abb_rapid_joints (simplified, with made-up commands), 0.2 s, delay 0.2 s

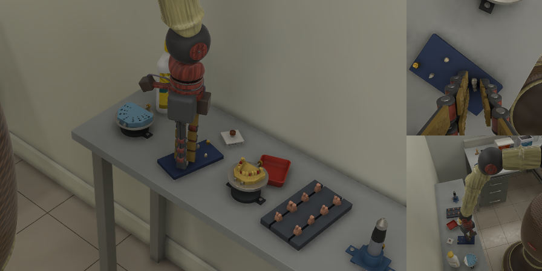R joints 41 43 44 78 1 15 43, 433 -344 31, 0 0 -100, -100 -8 0, 17. Torso joints 271. Camera -582 -682 947, 75 22 -63, 32 -95 5
MoveAbsJ [40.7,42.7,43.8,78.4,1.1,14.7,43.4], v10, fine, tool0;
g_MoveTo 16.8;
Set_torso [270.8];

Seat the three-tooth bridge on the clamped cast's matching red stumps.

MoveAbsJ [40.6,43.2,43.9,78.0,0.4,14.1,44.3], v10, fine, tool0;
